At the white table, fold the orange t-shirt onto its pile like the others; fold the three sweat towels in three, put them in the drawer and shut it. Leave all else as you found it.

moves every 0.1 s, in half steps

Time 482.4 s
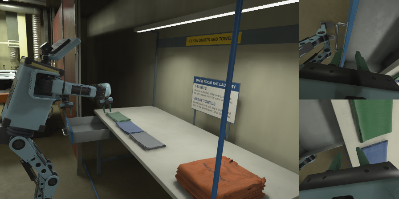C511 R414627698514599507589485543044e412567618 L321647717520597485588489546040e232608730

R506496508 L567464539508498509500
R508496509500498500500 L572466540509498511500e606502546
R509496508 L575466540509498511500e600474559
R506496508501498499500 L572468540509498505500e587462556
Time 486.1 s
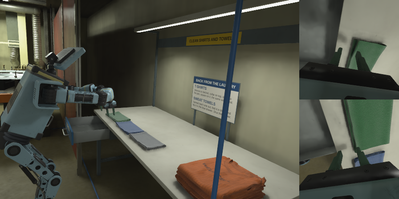C511 R421637707515598509585483549044e414580625 L395636753515598509585483549043e309592752

hold
hold
R512504505 L510504506
R523506510501500499500 L519508512501500499500
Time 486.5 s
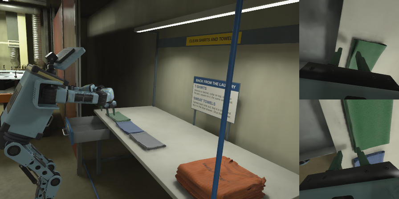C511 R422637707515599508585483549044e414580626 L395637753515599509585483549043e310592752

R530510511 L526512515
R530514511501500496500 L526514515501500499500
R528518511 L523516513501500496500
R520520510503500497500 L516520512
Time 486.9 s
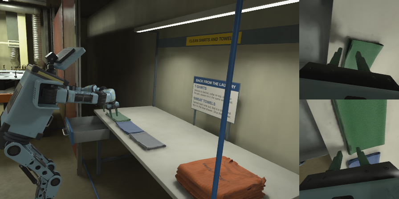C511 R428640709517598509585481549044e412581628 L400639756516598509585481549043e314592750

R513522506 L512524508
R507526504 L507526504501500499500
R506528502 L504528501
R501530501 L501530501
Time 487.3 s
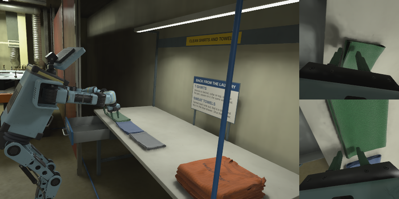C511 R431645710518598510585480549044e410583629 L403645757518598510585480549043e315594748

R500530500 L500528500
R500526500 L500524500
R500514500 L500514500
R500506500
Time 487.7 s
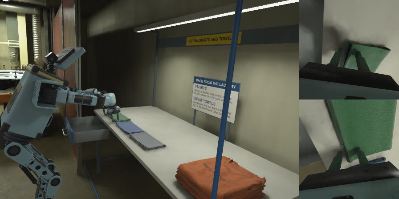C511 R431650710518598510585480549044e409586629 L403650757518598510585480549043e315596747

hold
hold
R500504500 L500504500
R501506501500500500495 L500506500500500500496
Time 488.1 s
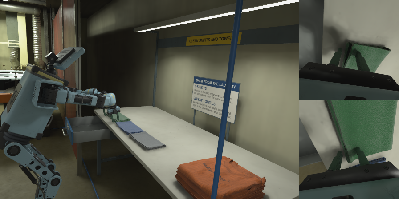C511 R431651710518598510585479549044e409586629 L403650757518598510585479549043e315596747

L503506500
R504504501500500500491 L504504501500500500494
R504502501 L503502503
R504502504500500500494 L503502503499500501494
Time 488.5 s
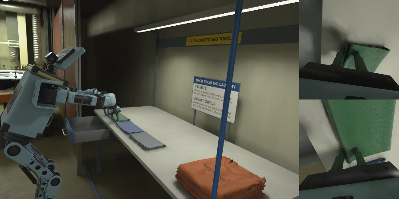C511 R431651710518598510585479549033e409586630 L403650758518598510585479549033e315596747

R504502504 L504502504
R503504503500500500495 L504502504500500500494
R504504501 L504502504
R504504501499500501493 L504502504500500500495
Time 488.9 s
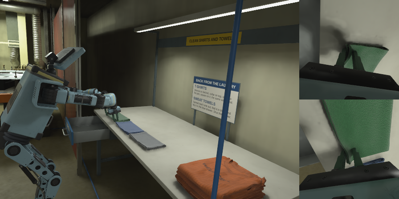C511 R432651711518598511585479549022e408586630 L404650758518598510585479549021e316596747

R506504502 L504502504
R504504501499500501494 L504504504501500501493
R506504502 L504502504
R504506501499500499496 L504504504499500501496
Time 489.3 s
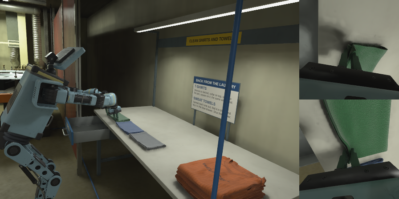C511 R433650712518598511585479549012e408586632 L405650758518598510585479549011e318595746

R504506501 L503504505
R506506502500500500495 L503506505
R506506502499500501495 L503506505
R506506502 L505504507
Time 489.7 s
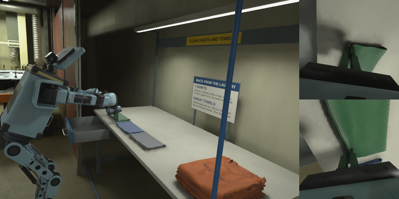C511 R434650712518598510585479549008e407585632 L406650759518598509585480549008e319595745

hold
hold
hold
R503492500 L500490503
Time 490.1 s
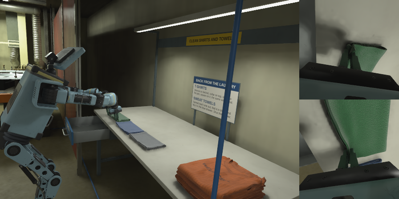C511 R434650712518598510585480549008e406585633 L406650759518598509585480549008e319595745

R503476500 L502474504
R503460500 L503460503
R501452499 L501452501
R499450499 L500448500
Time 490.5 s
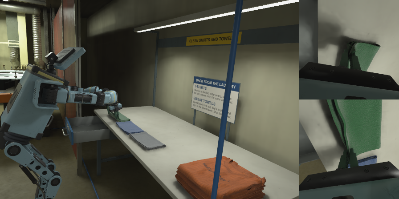C511 R434643712518598510585480549007e408582632 L407642759518598510585480549008e319591746

R500450500499500501500 L499450501500500503500
R500456500 L499456501
R501464499 L500464500
R499480499 L500478500
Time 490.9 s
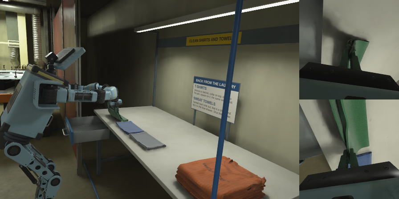C511 R434633712517598509585481549007e409577632 L406633759517598509585481549008e320587747

R500492500
hold
hold
hold
hold
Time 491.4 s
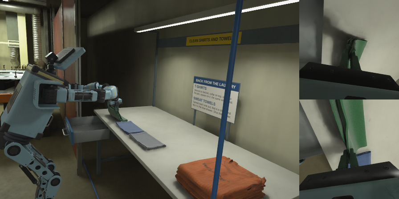C511 R434632712517598509585481549007e409576632 L406632759517598509585481549008e320586747

R500484500499500501500 L500484500499500501500
R499468499 L497470500
R499458499499500501500 L497460500499500501500
R497460497499500504500 L496462499499500504500
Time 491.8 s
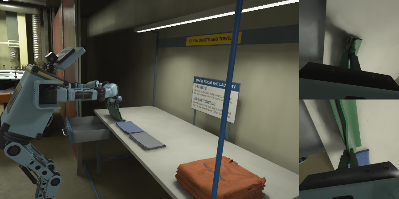C511 R434627712516598509585482549007e409573632 L406626759516598508585482549008e321584748

R494460498498500506500 L494458498499500504500
R490460494496500504500 L490458496498500506500
R474458496496500504500 L479458497498500506500
R460460494496502504500 L466460496498500506500
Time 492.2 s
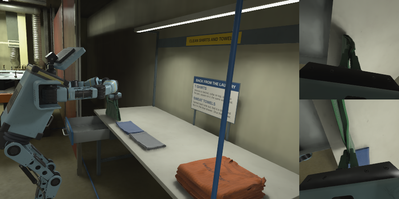C511 R430617711511599506586487549007e409569633 L403616759511599507586487549008e321579748

R450474493496502504500 L452474497498502506500
R447488493498502506500 L447488496496502504500
R442498496498502506500 L443498498496502504500
R439502497496502504500 L439500499498502506500
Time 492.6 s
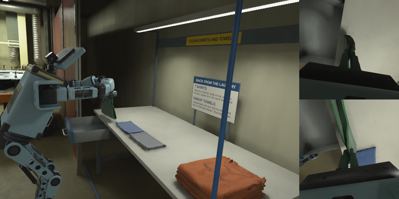C511 R420614710509600505587490548007e410568632 L393613758509599505587490548008e313579754

R436504497497502503500 L438504501498502506500
R439504497499502504500 L441506501497502503500e446500524
R442512496 L445516499497502503500e446500522
R447522496497502503500 L450526499497502503500
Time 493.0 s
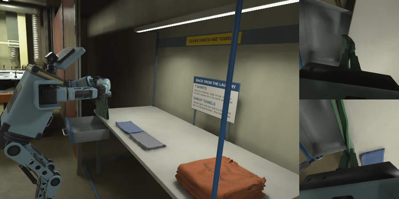C511 R405616710507600504588492547007e410569632 L379616758506600503588493547008e301580759

R452538497 L455542500499502504500
R459550498497502503500 L463552499
R470554498 L474556499499502501500
R483554498 L486552498
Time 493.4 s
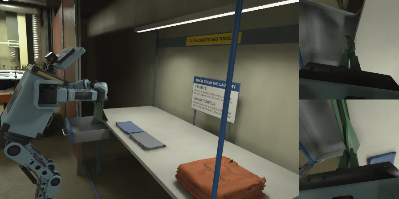C511 R397627710505600502589494546007e408575633 L372626758505600502589494546008e293585761

R491550498 L493550499499500501500
R494550498 L496548499
R497548497 L497548497
R499548499 L499546499
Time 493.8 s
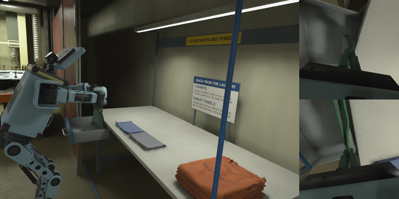C511 R396636709505600502589494546007e408580633 L371636758505600502589495546008e291589760

R499546499 L499544499
R499546499 L499542499
R500540500 L499540499
R500538500 L500536500
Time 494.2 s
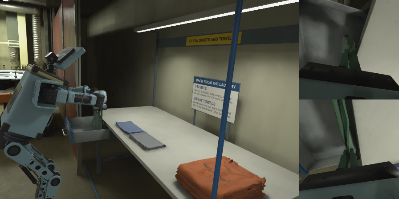C511 R396646709505600502589494546007e407585633 L371645758504600502588495546008e290593759

R500522500 L500522500
hold
hold
hold
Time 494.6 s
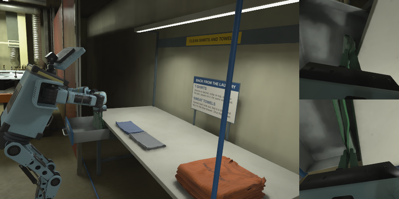C511 R396649709505600502589494546007e406587633 L371648758505600502589495546008e290594759

hold
hold
hold
R501500499
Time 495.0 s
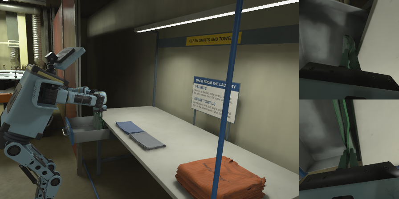C511 R396649709505600502589494546007e406587633 L371648758505600502589495546008e290594759

hold
hold
R500500500499500501500
hold
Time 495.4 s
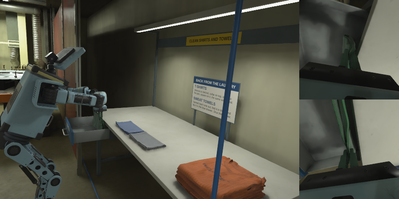C511 R396649709505600502589495546007e406587633 L371648758505600502589495546008e290594759

hold
hold
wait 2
R500512500 L500512500
R499524499 L499524499
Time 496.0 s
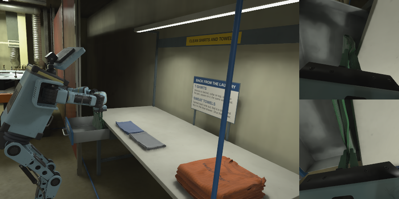C511 R396650709505600502589495546007e406587633 L371649758505600502588495546008e290594759

R497530497 L497532497
R496532496 L494532498
R488534492501502499500 L487534494501502499500
R482534490 L481532488
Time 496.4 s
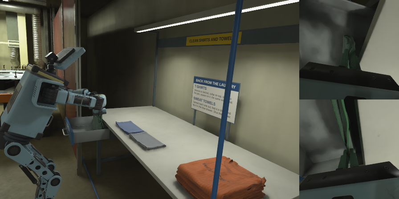C511 R395657708505600502589494546007e405591632 L370656757505600503589494546008e289597758

R477534487501500499500 L476534484500500497500
R475534486501500499500 L478534486501500496500
R475534486503500497500 L474534485
R474534485 L472532483501500499500
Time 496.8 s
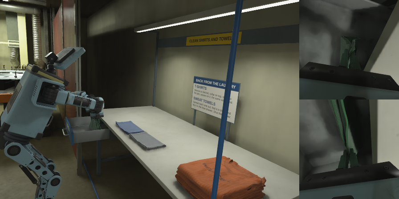C511 R390664705508600504589492546007e405595630 L364663754507600504589492546008e283600758

R472534483500500497500 L472532483500500497500
R471532482501500496500 L471534482501500496500
R469532483503500497500 L471532482501500496500
R471530482503500497500 L471530482502500494500
